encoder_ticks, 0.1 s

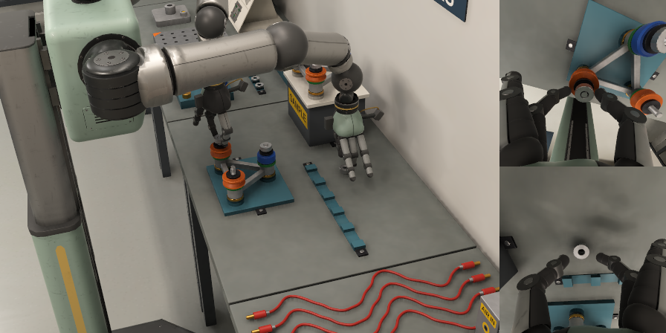R joints 92 -7 -127 52 -60 22 -116, 626 1 47, 1 0 -100, 1 -100 0, 41, tips 0 -30 145, 23 101 131, 0 29 146, -23 100 131. L joints 107 23 -119 139 -63 -7 -55, 317 107 120, 1 0 -100, 25 -97 1, 36, tips 0 28 145, 23 -93 137, 0 -26 147, -23 -93 137. Torso joints 804. Base. Camera 45 -1434 1067, 18 81 -56, 96 -26 -6
3091,1971,605,2641,1365,2303,728,41,0,-30,145,23,101,131,0,29,146,-23,100,131,3264,2305,689,3633,1326,1965,1428,36,0,28,145,23,-93,137,0,-26,147,-23,-93,137,804,0,0,2048

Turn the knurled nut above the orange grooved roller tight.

3089,1970,604,2639,1366,2303,728,41,0,-30,145,23,103,129,0,28,146,-23,104,128,3251,2313,702,3630,1314,1967,1719,36,0,28,145,23,-100,131,0,-26,146,-23,-102,130,805,0,0,2048
